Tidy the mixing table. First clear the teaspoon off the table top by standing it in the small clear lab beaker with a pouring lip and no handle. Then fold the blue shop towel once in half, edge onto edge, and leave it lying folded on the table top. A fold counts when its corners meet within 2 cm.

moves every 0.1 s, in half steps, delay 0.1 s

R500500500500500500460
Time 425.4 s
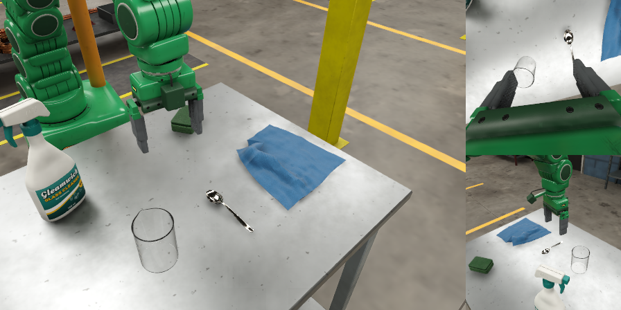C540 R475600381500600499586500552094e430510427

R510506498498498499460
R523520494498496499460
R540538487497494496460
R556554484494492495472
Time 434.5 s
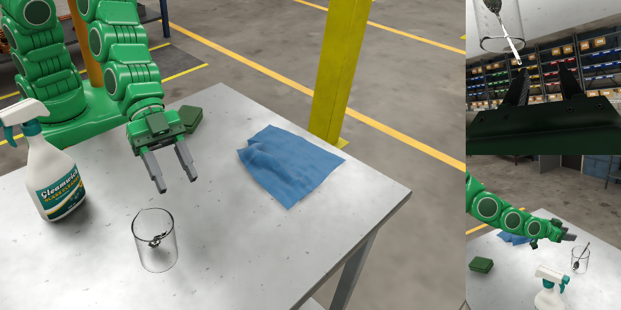C540 R484615369540560431587499550048e437525458

R569552594552500526500
R566552595552502526500
R568550596552502526500
R570550596550500526500
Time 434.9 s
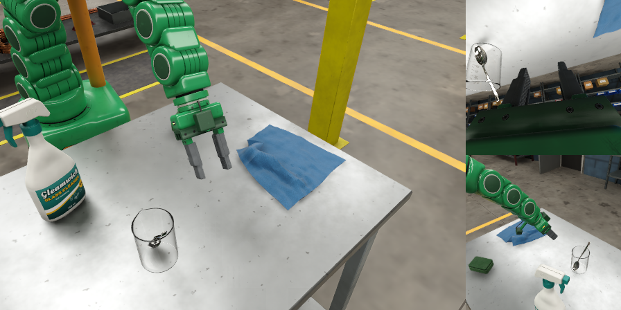C540 R498626389525587458588498548048e450525457

R570546596548500525500
R565546592544500523500
R559538582537500519500
R544532563528500515500
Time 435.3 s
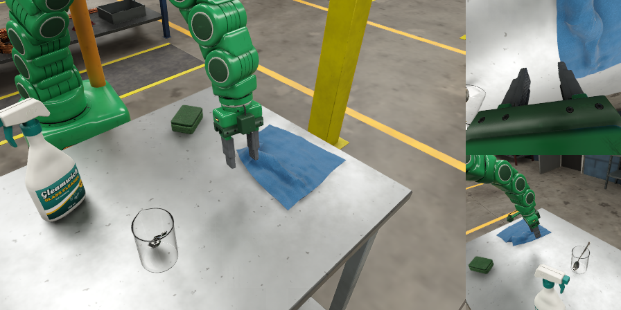C540 R512636409508599488588499547048e465532450

R532522543520500508500
R518512523513500505500
hold
hold
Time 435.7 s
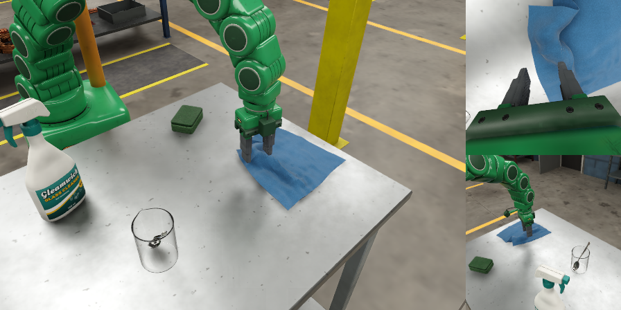C540 R518639417501600501589498546048e469535447

hold
hold
hold
R499522497
R500544496500502500500
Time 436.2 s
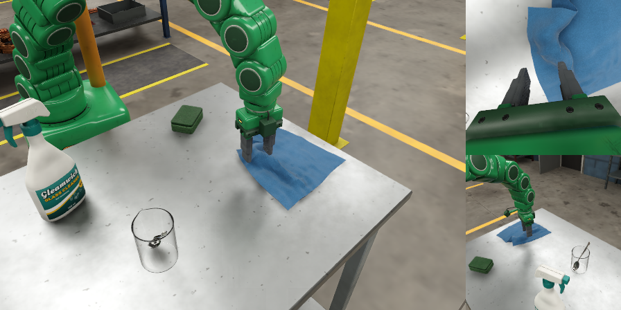C540 R518640417502600501589498546048e470536446

R498550495
R497548496
R499536497
R501520498
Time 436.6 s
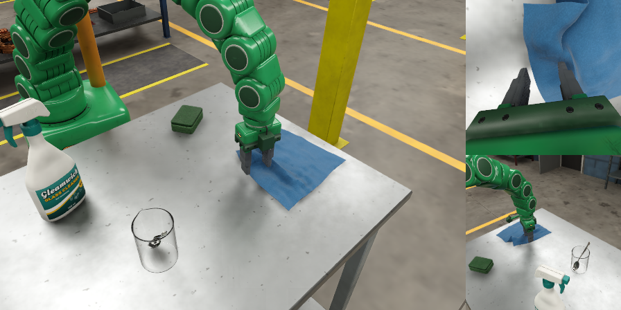C540 R518651416501600501589498546048e472543444

R503508499
hold
R500504500
hold
R500504500499500502490
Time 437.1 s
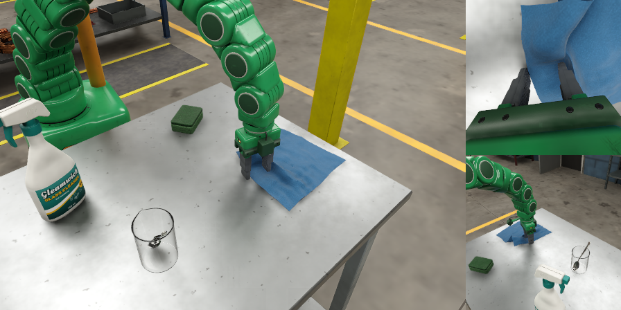C540 R518652416502600501589498546048e472543444

R500502500499500502490
R500502500500500500490
R500502500500500500490
R500502500500500500490
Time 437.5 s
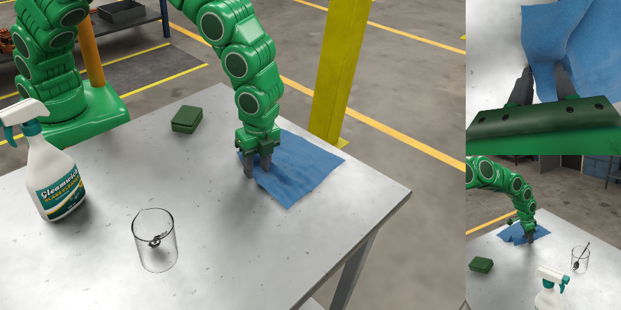C540 R518652416502600501589498546029e472543444

R498502499499500502490
R498502499499500502490
R500502500500500500491
R500504500500500500492
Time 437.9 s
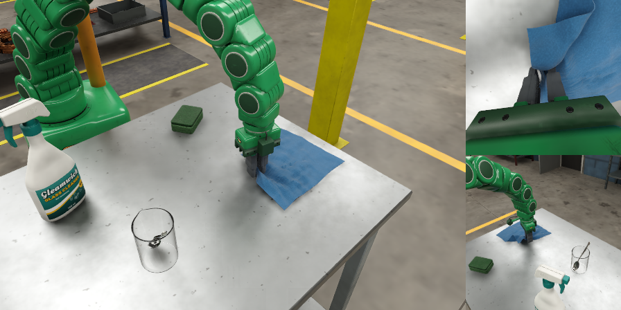C540 R518652416502600501589498546010e472543444

R500504500499500502495
hold
hold
hold
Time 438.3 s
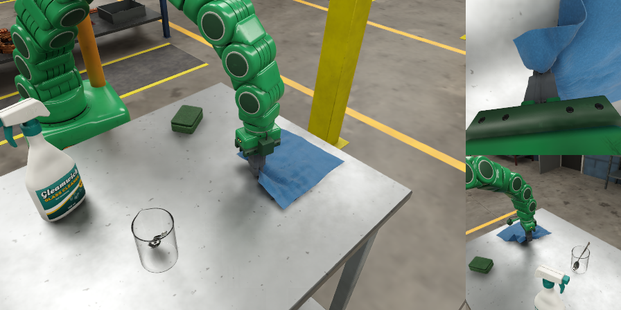C540 R518652416502600500589498546004e473543444

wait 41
R495490493500492500500
R489478483500482500500
R485462472499474502500
R479456462499466502500
R472464450499462502500
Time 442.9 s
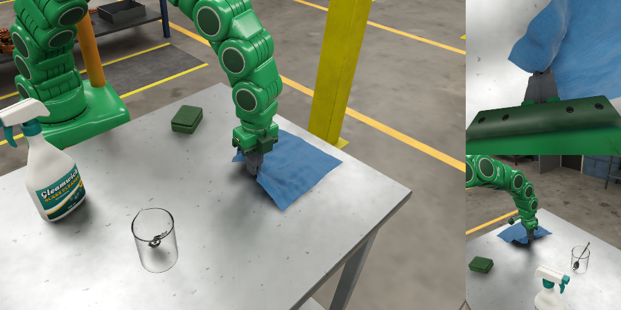C540 R516646411501600500581499559003e469538441

R466480440499462502500
R460494433499462502500
R460504430502464501500
R462520433500470500500
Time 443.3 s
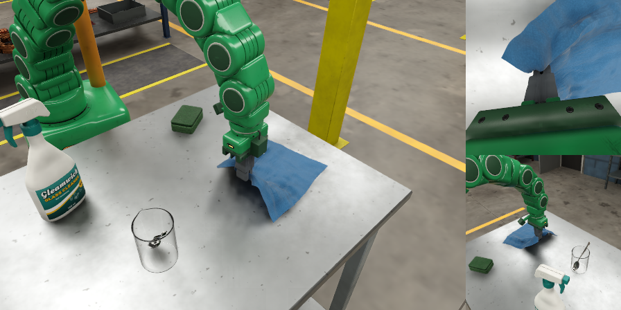C540 R508642397500600500560500580003e463537429

R466532440500476500500
R472534454499482502500
R481528468498490499500
R491514482498496499500
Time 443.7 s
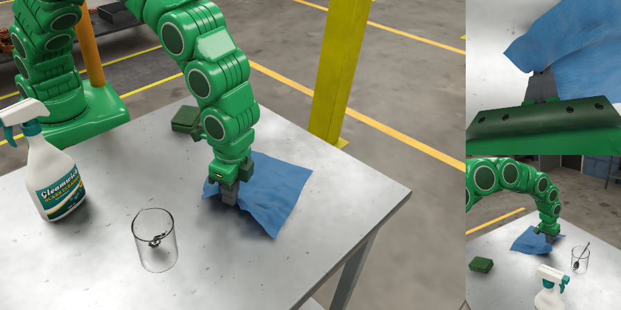C540 R501649386500600500546500589003e460541420

R498504495
hold
R500498500
hold
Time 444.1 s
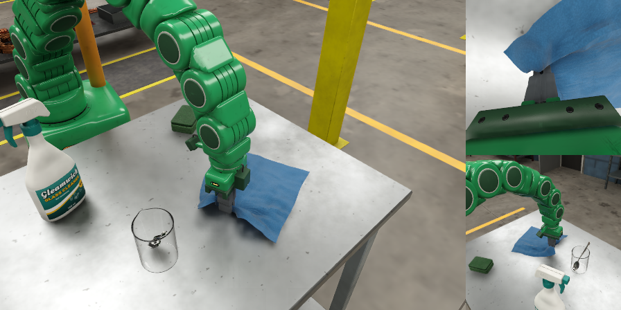C540 R500650384500600500545500589003e460542420

hold
R500498500
hold
R500498500
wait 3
R512490486500492500500
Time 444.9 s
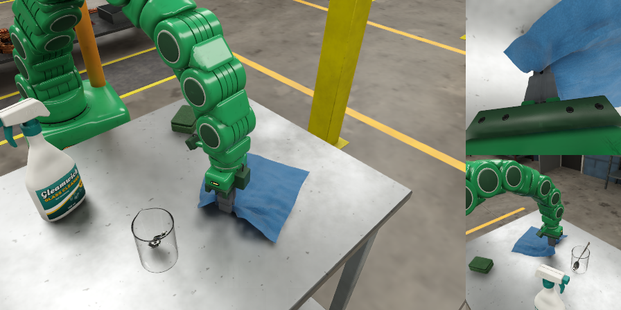C540 R500650384500600500546500589003e460541420

R524482472500486500500
R531484462500484500500
R534490459500482500500
R531496462500484500500
